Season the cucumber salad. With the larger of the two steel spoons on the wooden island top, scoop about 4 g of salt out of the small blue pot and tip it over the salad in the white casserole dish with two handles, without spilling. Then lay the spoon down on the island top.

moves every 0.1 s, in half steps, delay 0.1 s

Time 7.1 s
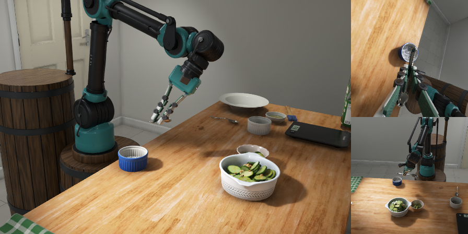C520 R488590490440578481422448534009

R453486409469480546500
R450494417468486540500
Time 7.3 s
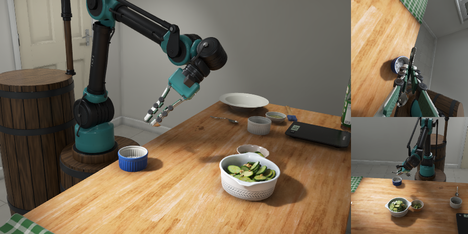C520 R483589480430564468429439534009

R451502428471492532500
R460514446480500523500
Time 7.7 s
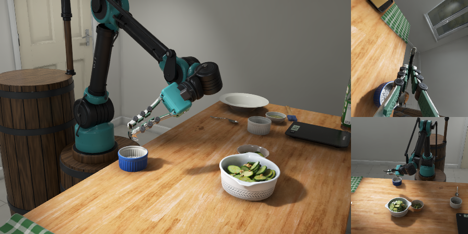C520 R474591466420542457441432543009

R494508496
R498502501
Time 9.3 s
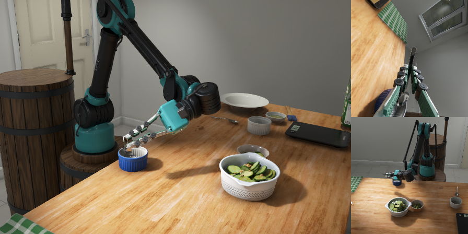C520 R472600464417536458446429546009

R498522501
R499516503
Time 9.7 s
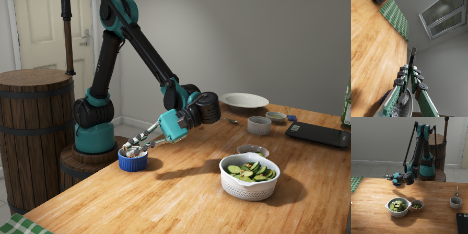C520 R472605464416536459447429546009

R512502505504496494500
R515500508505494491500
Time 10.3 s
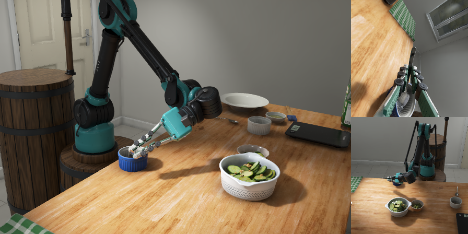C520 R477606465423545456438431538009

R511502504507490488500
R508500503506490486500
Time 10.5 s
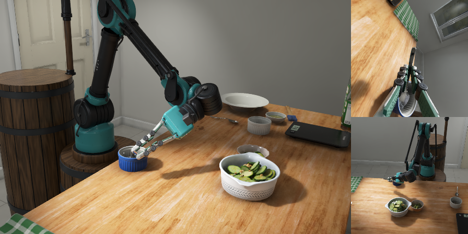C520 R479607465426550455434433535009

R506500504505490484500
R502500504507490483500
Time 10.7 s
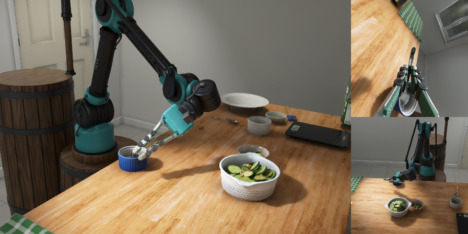C520 R480607466431555453429436530009

R501502502509488482500
R497502499512486479500
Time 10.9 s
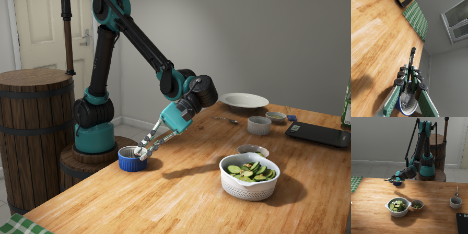C520 R480608466436560452424440525009

R499500498513486476500
R496498497514486473500
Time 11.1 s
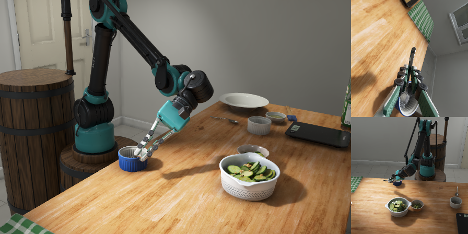C520 R480608465444567452418445519009

R496498497517484471500
R497500495520484472500
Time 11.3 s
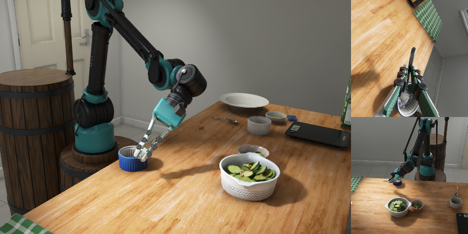C520 R480608465453575454413453511009

R498500492522486473500
R498502492526488476500
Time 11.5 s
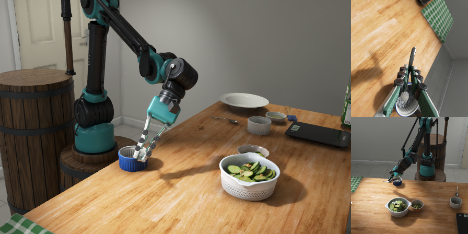C520 R479609464464583458408461503009

R496502493529490477500
R498502492531492480500
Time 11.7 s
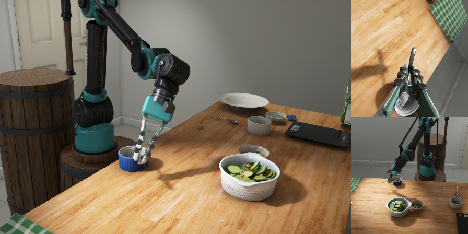C520 R479609463473590465405470495009

R498502492531496482500
R498500492532498484500
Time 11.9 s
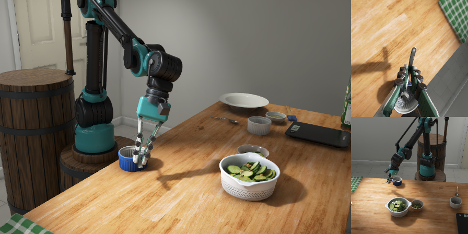C520 R479610462481595475403478490009

R496500493532498489500
R493500495532498493500
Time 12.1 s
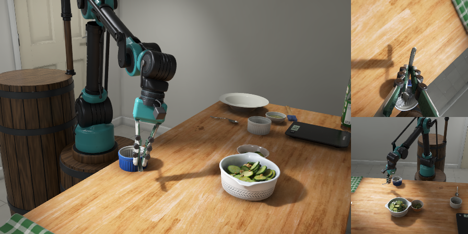C520 R479610461486598487402485487009

R491500495531500496500
R490500498530500497500
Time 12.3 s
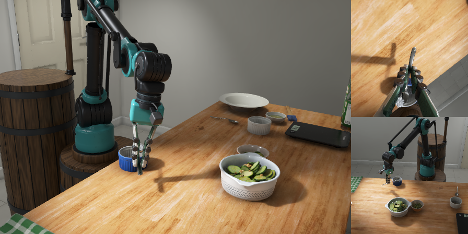C520 R478610460489599499402489485009

R489500501526500498500
R492498502521500501500
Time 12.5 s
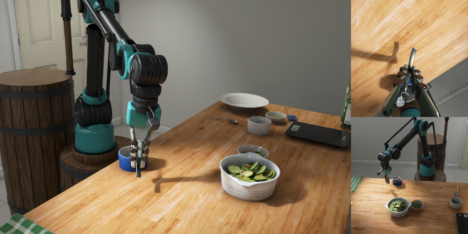C520 R477611459490599509402491483009

R494496501516500501500
hold
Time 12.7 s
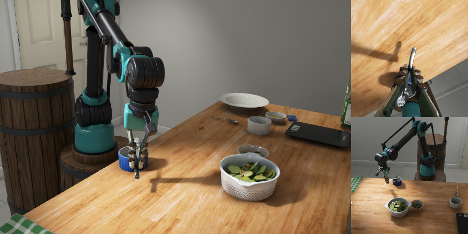C520 R476611459489598516402492483009

R499498503503500501500
hold
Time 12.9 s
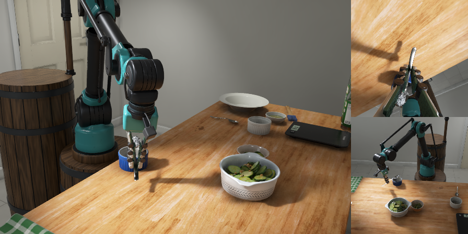C520 R476611459490598519402493483009

hold
hold
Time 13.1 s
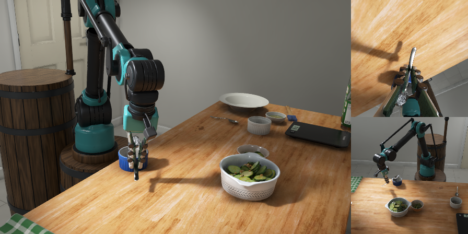C520 R476611459489598519402492483009

hold
R501492502
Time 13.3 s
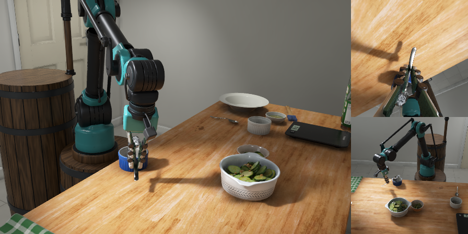C520 R476611459489598519402492483009

R504488500
R520482495500502500500
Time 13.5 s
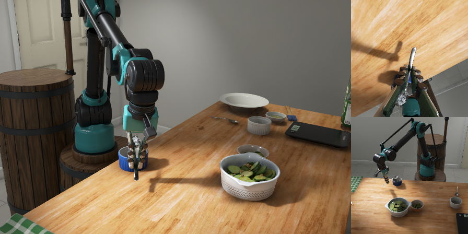C520 R476611459489598519402492483009

R538476486500504500500
R561474474500510500500
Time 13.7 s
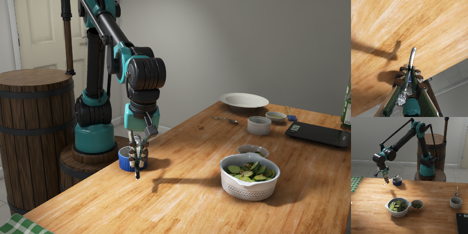C520 R479609458489598519402492484009

R578478464500518500500
R588482457500524500500
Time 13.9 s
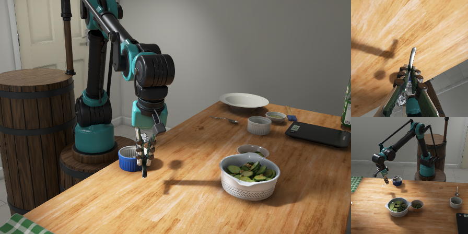C520 R486606455490597520401492488009

R591486455500528500500
R591488455499532498500
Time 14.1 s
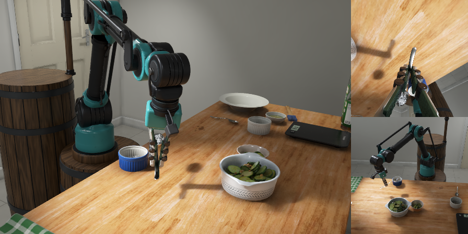C520 R496605449491597521400491498009

R592490457497532499500
R591490459493532499500
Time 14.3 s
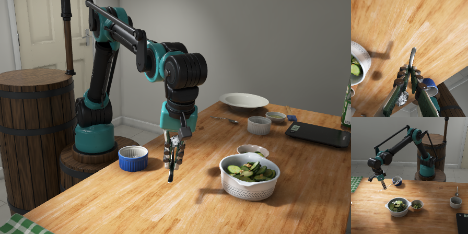C520 R506604444494597522401491510009

R591486462488532499500
R585478465479530503500
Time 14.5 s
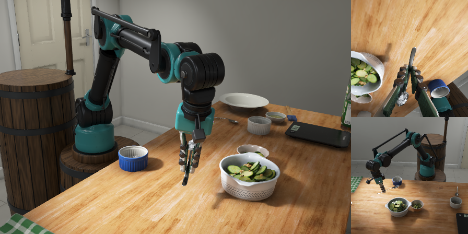C520 R516603440496598520403491521009

R581472469470526508500
R574470474464520509500
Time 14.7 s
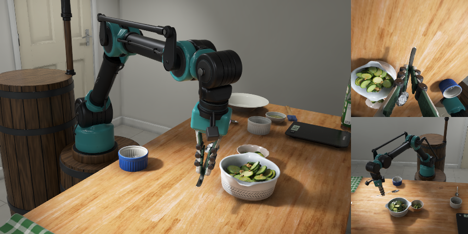C520 R525601436495599512406491532009

R566470481462514510500
R554474487467508510500
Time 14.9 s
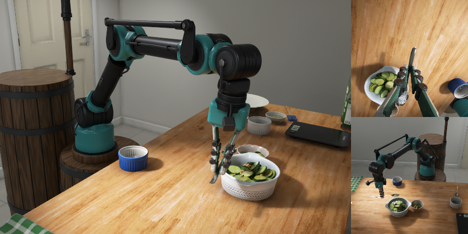C520 R533598433492600500409492540009

R540480491475502508500
R522488496485500505500
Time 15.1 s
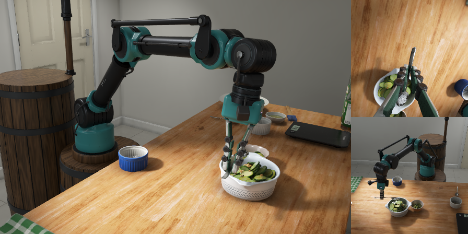C520 R538596432488599489410493543009

hold
R501496502
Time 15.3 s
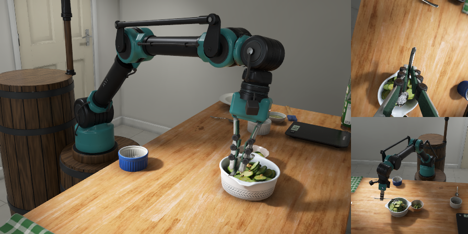C520 R540595431486598485410494543009

hold
hold
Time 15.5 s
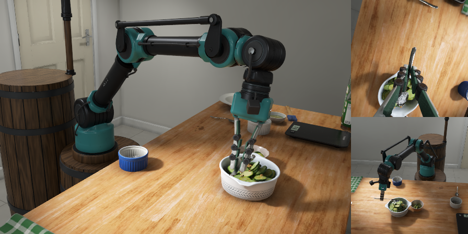C520 R540595431486598485410494543009

hold
R499496503
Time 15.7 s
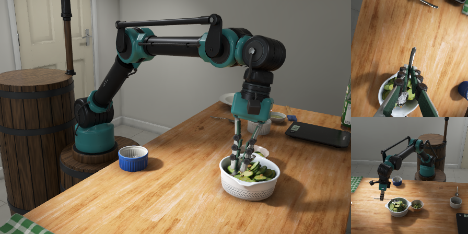C520 R540595431486598485410494543009

R499494503497500499500
R500490504493500499500
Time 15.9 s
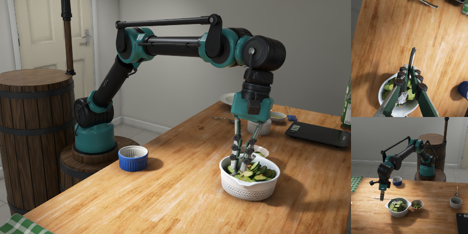C520 R540595431486598484410494543009

R501484506487498500500
R504474507475496499500
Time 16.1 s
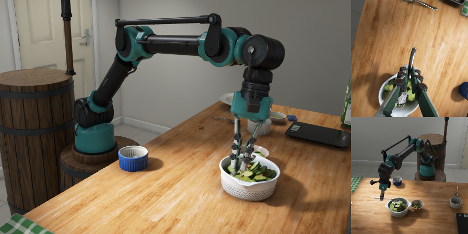C520 R540594431486597480410496543009

R506464508463494498500
R508462512459494498500
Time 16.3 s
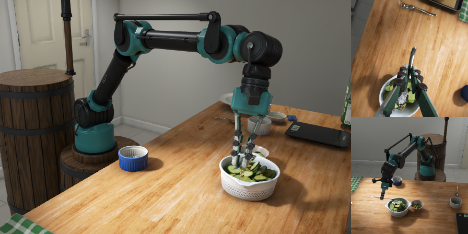C520 R541591432487594467409502541009

R510464515457492499500
R509468518455490500500
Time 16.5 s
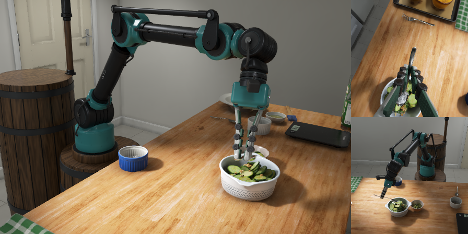C520 R542588433489587453408509538009

R512470519455488500500
R512472521458486501500
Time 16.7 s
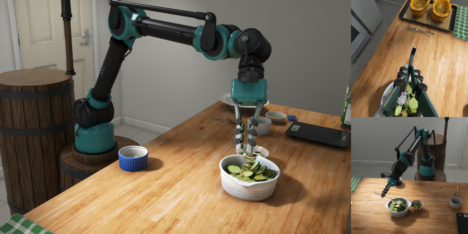C520 R543585434491578438406515532009

R513472522459484502500
R515474526459484502500
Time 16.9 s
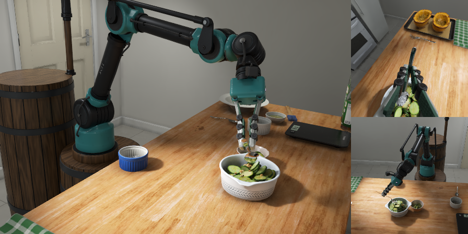C520 R545582436495568427404518524009

R516476528459484502500
R514476529458484505500
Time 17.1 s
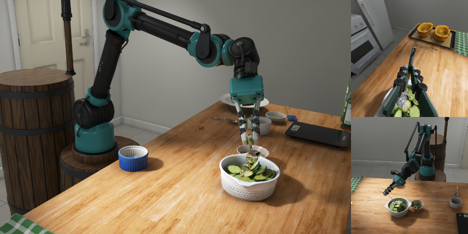C520 R547580439499556417403520515009

R516478528459482507500
R516480528463482507500
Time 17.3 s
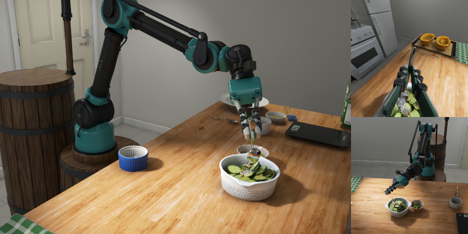C520 R549578442503542409402519505009

R516484528466482508500
R512488523472484507500
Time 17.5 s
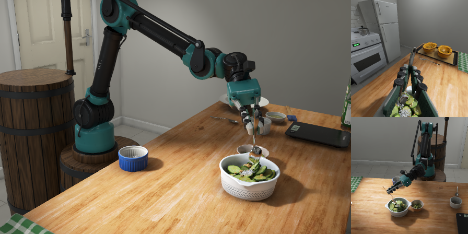C520 R550576445508530405401516496009

R509492518479488506500
R505494511487494504500
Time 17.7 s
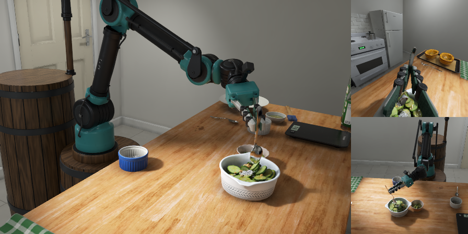C520 R552576447513522403401513490009

R501496506
R499496503498498501500
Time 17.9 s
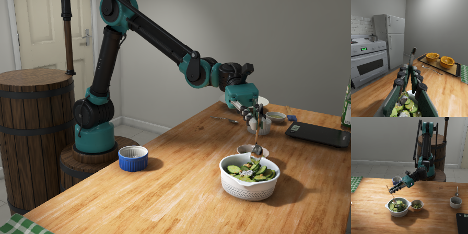C520 R552576447513520403401512489009

hold
hold
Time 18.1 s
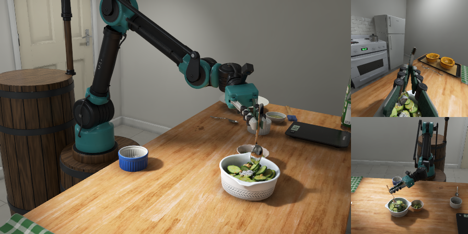C520 R552576447514520403401512488009

hold
hold
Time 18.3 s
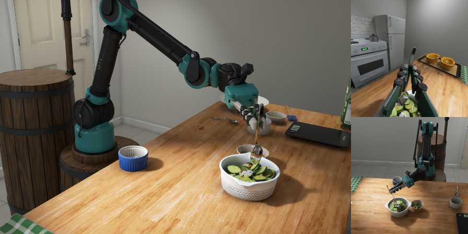C520 R552576447514520403401512488009

hold
R498496501
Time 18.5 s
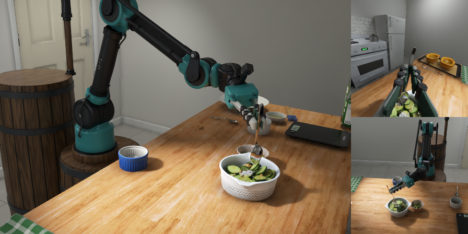C520 R552575447514520403401512488009

hold
hold
R498496501
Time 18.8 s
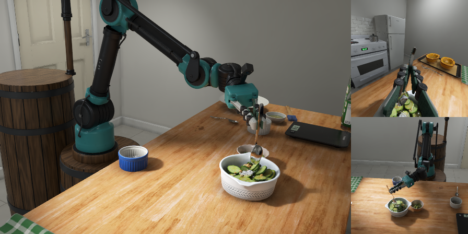C520 R552575447514520403401512488009

hold
hold
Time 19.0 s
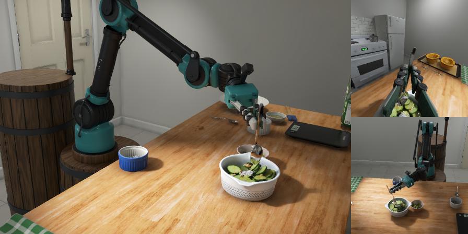C520 R552575447514520403401512488009

hold
hold
hold
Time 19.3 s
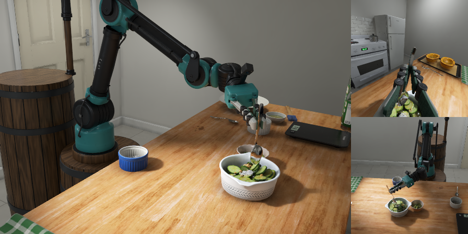C520 R552575447514520403401512488009

hold
hold
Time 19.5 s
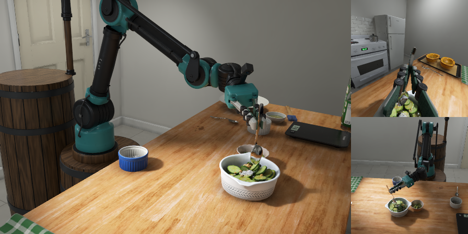C520 R552575447514520403401512488009

hold
hold
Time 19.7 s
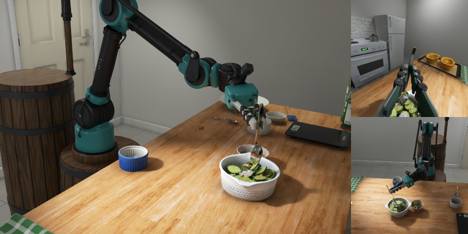C520 R552575447514520403401512488009

hold
hold
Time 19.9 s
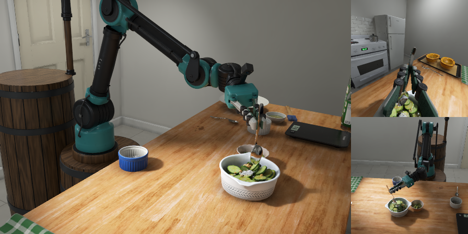C520 R552575447514520403401512488009

hold
R496488502502502499500
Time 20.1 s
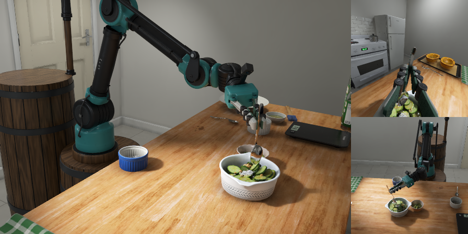C520 R552575447514520403401512488009

R493480499507504496500
R480476492521508492500
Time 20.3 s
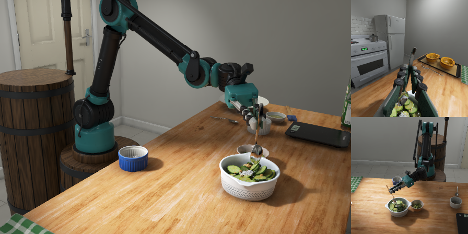C520 R552574447513521403401513489009

R467476487535512489500
R458486483548514490500
